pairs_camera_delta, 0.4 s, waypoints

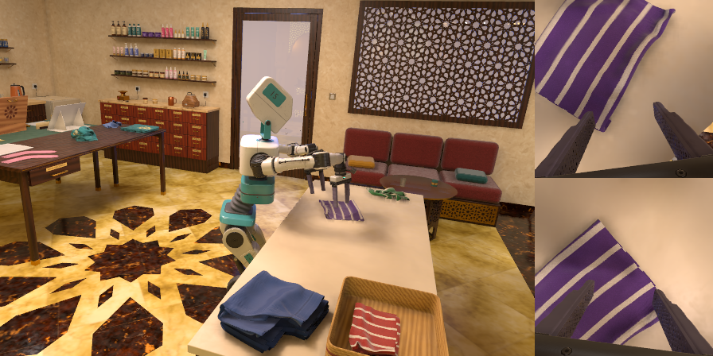R 420 143 2188, 8 97 22, -78 19 -59, 86. L 309 76 2366, 17 98 5, -78 16 -61, 86. Base. Camera 857, 5 -95 -30

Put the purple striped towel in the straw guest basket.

R: position x=+50 y=-2 z=+44 rotation rx=-4.4 ry=-23.8 rz=-10.3 | L: position x=+5 y=+11 z=-31 rotation rx=+1.7 ry=-24.9 rz=-6.4 | base forward=+0 left=+0 turn_left=+0.0
